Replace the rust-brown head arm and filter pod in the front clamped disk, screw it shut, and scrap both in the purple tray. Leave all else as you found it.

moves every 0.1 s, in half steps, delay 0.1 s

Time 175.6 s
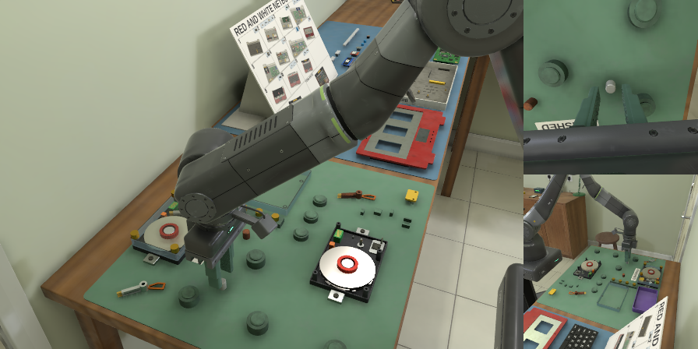C536 R480647378500600500456500410028e546526357

R502514500
R502510500500500500472
R502504500500498500500
R502500500500496500500
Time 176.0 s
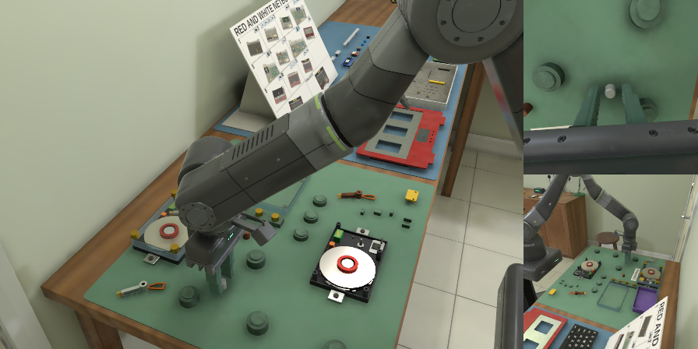C536 R480649378500600500456500410026e545527357

R502498500500496500500
hold
hold
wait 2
R502492502
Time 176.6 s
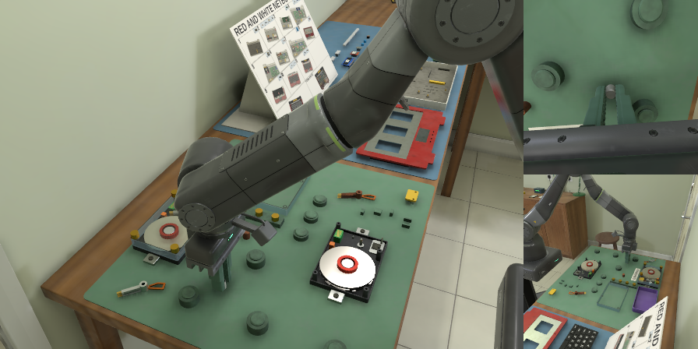C536 R480649378500600500458500409012e544527357

R502484502
R502474500
R504468500
R516466507
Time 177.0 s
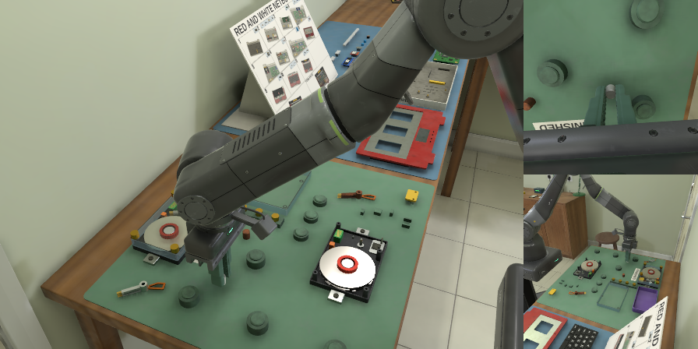C536 R480646378500600500458500409012e546526357

R533466514
R561472529
R586480540
R600488545
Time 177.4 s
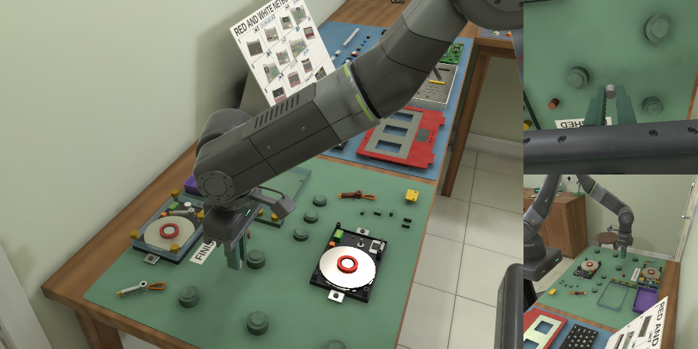C536 R490639383500600500458500409012e553520358

R602492545
R600496545
R600498545
R600500545
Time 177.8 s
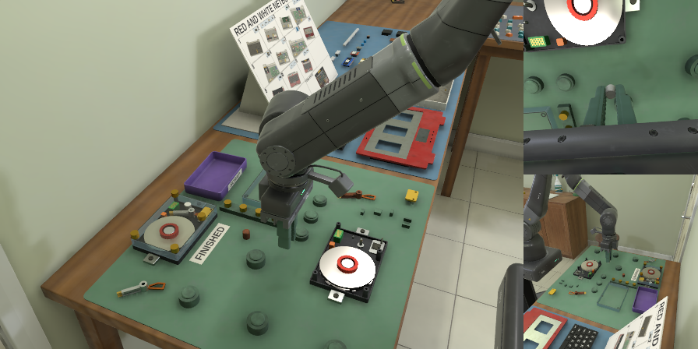C536 R513638394500600500458500409012e568511364

R600502545
R600504545
R596508541
R574514530
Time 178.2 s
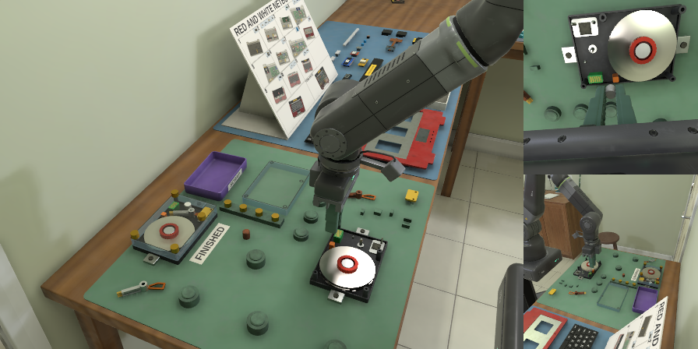C536 R532639402500600500458500409012e575507367

R545518520
R520520509
R506520502
R502514500
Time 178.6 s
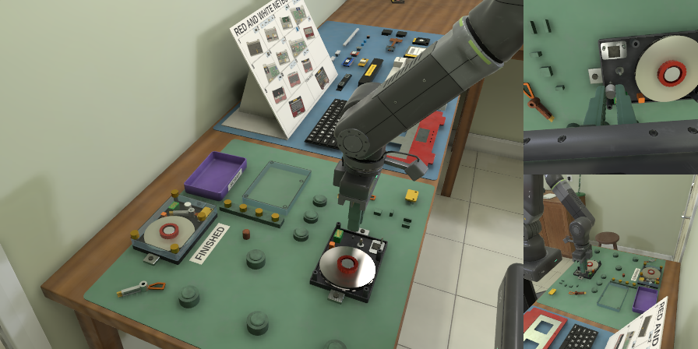C536 R540643406500600500458500409012e578507371

R500508500
hold
R500502498
R502500498
